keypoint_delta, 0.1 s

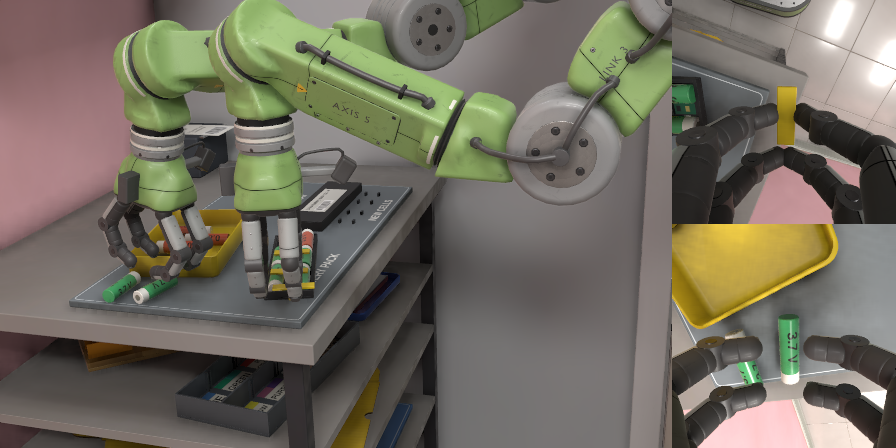R -238 382 987, -16 98 11, 82 19 -54, 26, tips 19 -21 130, 18 21 130, -18 21 130, -18 -21 131. L -81 363 875, 0 100 0, 0 0 -100, 7, tips 19 13 146, 18 -10 146, -18 -5 146, -18 5 145. Base. Camera 425, -2 32 95, 100 5 0

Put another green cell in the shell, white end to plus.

R501505500494499500502501496t500500500i500500500m500500500r500500500 L500500500500500507500500494t500480490i499529483m500526484r500475485 B500500500
